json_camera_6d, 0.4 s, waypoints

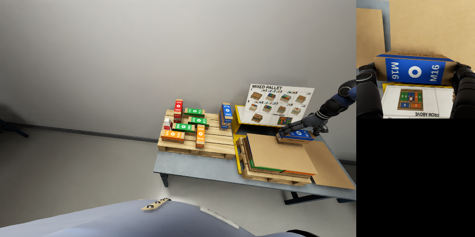R 787 101 825, 0 64 77, -99 -10 9, 152, tips 0 -101 171, 15 97 174, -15 96 174. Base. Camera 995, -1 -64 -76
{"arm": {"position": [0.787, 0.101, 0.825], "rotation": [-0.128, 0.761, -0.636, -0.992, -0.095, 0.085], "gripper": 0.152, "thumb": [0.000, -0.101, 0.171], "index": [0.015, 0.097, 0.174], "middle": [-0.015, 0.096, 0.174]}, "base": [0.000, 0.000, 0.000]}

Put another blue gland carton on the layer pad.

{"arm": {"position": [0.786, 0.100, 0.825], "rotation": [-0.127, 0.761, -0.636, -0.992, -0.095, 0.085], "gripper": 0.152, "thumb": [0.000, -0.087, 0.178], "index": [0.015, 0.084, 0.179], "middle": [-0.015, 0.084, 0.179]}, "base": [0.000, 0.000, 0.000]}
